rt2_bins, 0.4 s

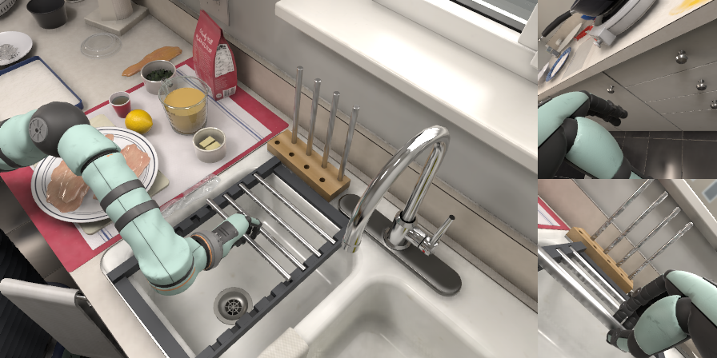R 31 -813 50, 31 -28 -91, 65 -63 42, 7, tips 13 28 104, 18 47 105, 3 48 105. L 397 360 41, 0 0 -100, -100 0 0, 81, tips 13 10 103, 18 -89 104, 3 -89 105. Base. Camera -392 -875 775, 61 3 -79, 6 -100 1

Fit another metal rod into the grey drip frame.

0 128 129 122 127 128 128 255 128 128 128 128 128 128 128 128 128 128 128 128 128 128 128 0 128 128 128 128 128 128 128 128 128 128 128 128
